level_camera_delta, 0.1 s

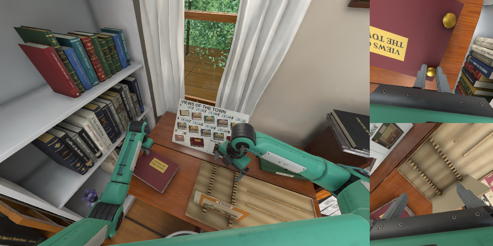R 192 554 285, 0 100 1, 62 1 -78, 110. L -220 711 459, 0 100 -1, -93 0 38, 21. Base. Head -6 45. Camera 776, 1 71 70, 100 -2 0

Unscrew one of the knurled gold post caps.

R500500500 L500500500500514500510 B500500500 E500501
